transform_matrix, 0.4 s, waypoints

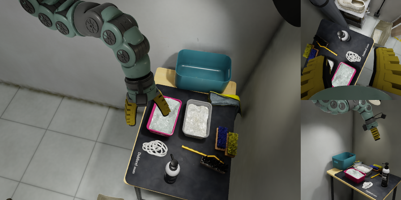R 380 -367 403, -6 -46 -89, -97 24 -5, 64. Camera 233 -623 965, 27 45 -85, 86 -51 0
matrix: -0.237 -0.970 -0.062 0.380 -0.857 0.239 -0.457 -0.367 0.458 -0.055 -0.887 0.403; gripper: 0.064

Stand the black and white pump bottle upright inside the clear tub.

matrix: 0.085 -0.996 0.041 0.414 -0.899 -0.095 -0.427 -0.440 0.429 0.000 -0.903 0.406; gripper: 0.063
